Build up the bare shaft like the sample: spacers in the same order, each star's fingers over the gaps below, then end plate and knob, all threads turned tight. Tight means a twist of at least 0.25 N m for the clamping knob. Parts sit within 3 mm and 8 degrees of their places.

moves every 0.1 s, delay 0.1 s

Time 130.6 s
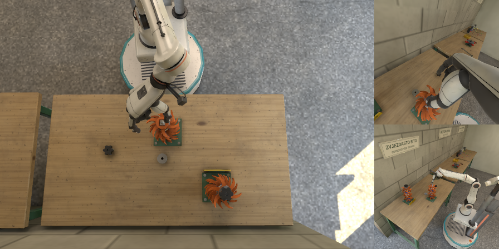C580 R465719286515594468409501460055t521516676i521622678m509562605r486557594l469555584e455676424

R481501488499482500500t500509490i500487493
R481503487499481500500t500507489i500488487
R482504488499482500500t500500498i500495491
R484505489499482500500t500501496i500499494
R486506489499482500500t501510489i502492490
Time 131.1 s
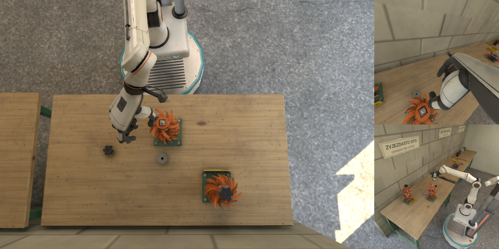C580 R456721280525594476428501431038t522525668i521606666m509562605r486557594l469555584e453675425

R487507489499482500500t501505492i501496493
R489509489499482500500t499498500i499503502
R490510490499483500500t499494505
R492512491499483500500i499503504
R493512491499482500500
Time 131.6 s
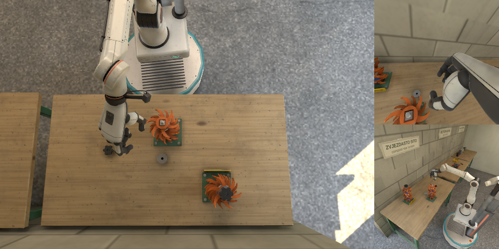C580 R451726275530594485452501412036t521527663i521606664m509562605r486557594l469555584e452676420

R495514491499482499500t499501500
R496516492499482499500t500501500
R498517492499482499500
R499518492499482500500
R501520492500483500500
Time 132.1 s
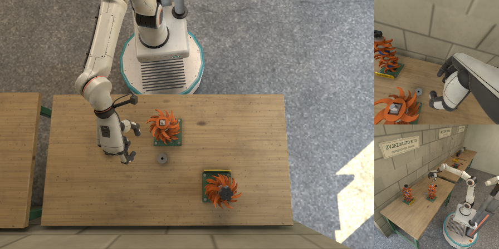C580 R450735270533594497489501401035t522528664i521606665m509562605r486557594l469555584e448678408

R503522492500483499500t500499500
R504524492500482499500
R505525493499482500500
R508527493499482500500
R510528492500482500500
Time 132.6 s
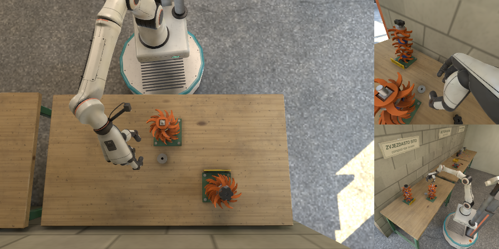C580 R452749266532594509523501403036t522527664i521606665m509562605r486557594l469555584e444684393

R511530492500482500500
R513532493500483500500
R516535493500483499500
R517536493500483499500
R517537493500482500500
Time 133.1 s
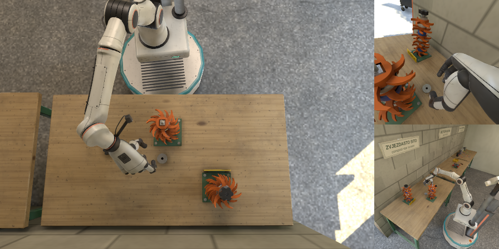C580 R460767263527594519554502416036t522527664i521606665m509562605r486557594l469555584e442695376

R518537493499482500500
R518540493499483500500
R515540494500485500500
R510534497500490500500
R505526499500496499500
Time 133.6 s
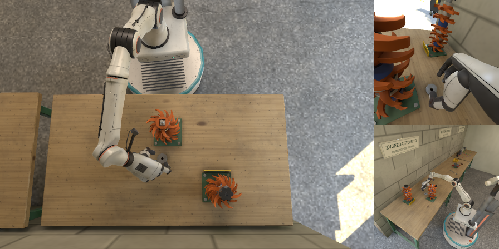C580 R468787260520594526576503435036t522527664i521606665m509562605r486557594l469555584e442707363

R501512500499499499500
hold
hold
hold
R499506502
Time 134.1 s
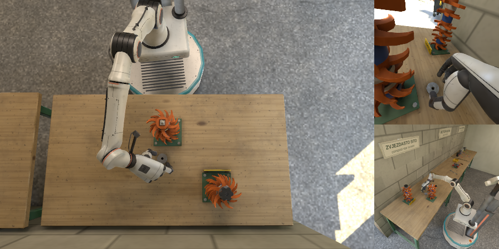C580 R468792259520595526577502436036t522527664i521606665m509562605r486557594l469555584e442711360

R498513503
R498518503
R499518502
R499516502
R499511501
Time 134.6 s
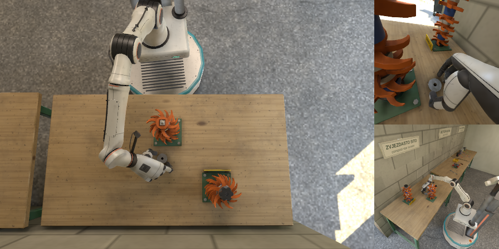C580 R468801260520594526577502436036t522527664i521606665m509562605r486557594l469555584e442712359

R500505501
hold
hold
R501503502t502505491i502495491
R501506502
R501505502t501504493i501496494
